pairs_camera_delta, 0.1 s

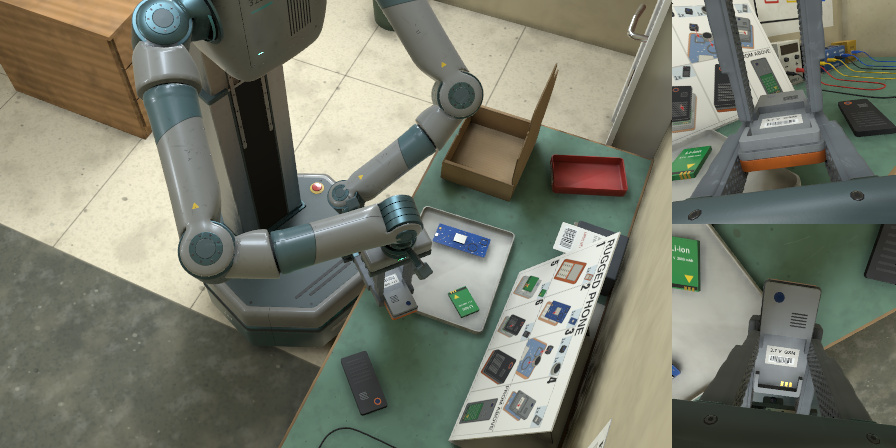R 118 124 1516, 2 51 86, -92 34 -18, 52. L 123 147 1536, 39 79 -48, -92 34 -18, 58. Camera 1428, -4 -56 -83

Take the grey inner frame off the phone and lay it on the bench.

R: position x=+0 y=+0 z=+0 rotation rx=-0.2 ry=+0.0 rz=+0.0 grip=-10 | L: position x=+0 y=+0 z=+0 rotation rx=-0.4 ry=+0.0 rz=+0.0 grip=+10
